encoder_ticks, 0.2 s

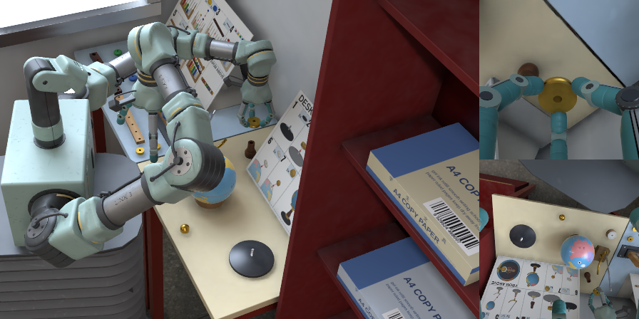R joints 128 9 -65 105 -92 132 152, 251 7 427, 0 0 -100, 0 100 0, 142, tips 0 -82 147, 71 41 147, -71 41 147. L joints 83 53 -77 78 -136 118 79, 553 403 98, 0 0 -100, -7 100 0, 35, tips 0 23 147, 22 -13 146, -24 -14 147. Torso joints 313. Base. Camera 243 -1192 1533, 12 70 -70, 99 -11 7
3508,2154,1308,3240,999,3551,3780,142,0,-82,147,71,41,147,-71,41,147,2989,2647,1169,2937,506,3386,2947,35,0,23,147,22,-13,146,-24,-14,147,313,0,0,2048

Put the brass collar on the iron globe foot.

3507,2155,1308,3240,999,3551,3780,142,0,-82,147,71,41,147,-71,41,147,3071,2620,1141,2982,509,3469,2920,20,0,10,141,8,-4,139,-7,-4,139,313,0,0,2048
